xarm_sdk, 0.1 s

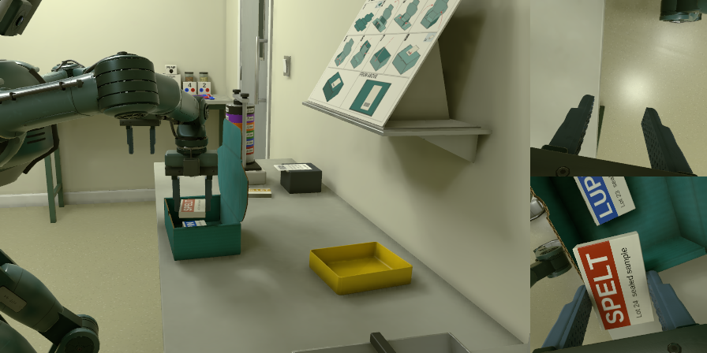R 444 -116 121, 0 -1 -100, 98 -17 0, 55. L 355 306 163, 0 0 -100, -98 18 0, 50. Base. Camera 306 -1155 464, 27 93 -26, 96 -27 2
right.set_servo_cartesian([444.2, -115.8, 120.7, 179.8, 0.6, 80.0])
right.set_gripper_position(426)
left.set_servo_cartesian([354.6, 305.7, 163.3, 179.9, 0.1, -100.5])
left.set_gripper_position(384)
base.move(0.0, 0.0, 0.0)

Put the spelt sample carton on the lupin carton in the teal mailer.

right.set_servo_cartesian([453.9, -54.2, 119.2, 179.8, 0.6, 86.6])
right.set_gripper_position(409)
left.set_servo_cartesian([354.6, 305.8, 163.1, 179.9, 0.0, -100.5])
base.move(0.0, -0.2, 0.0)
